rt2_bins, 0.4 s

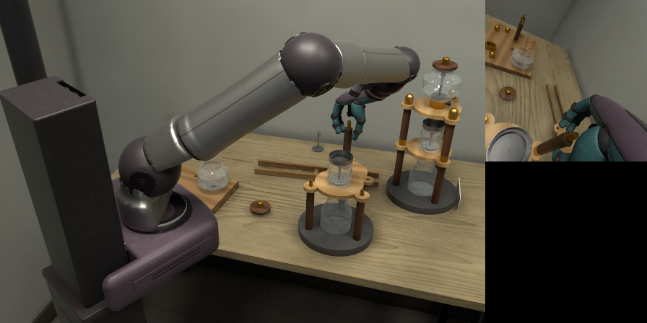R 587 -66 264, 1 2 -100, 12 99 3, 31, tips 15 24 124, 24 70 125, 6 70 126, -10 40 62, -21 39 56. Base. Camera -327 -701 848, 56 64 -52, 74 -68 -3

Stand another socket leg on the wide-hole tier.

0 123 134 167 128 128 128 160 128 125 128 128 130 128 128 130 128 128 128 130 128 128 129 128 128 128
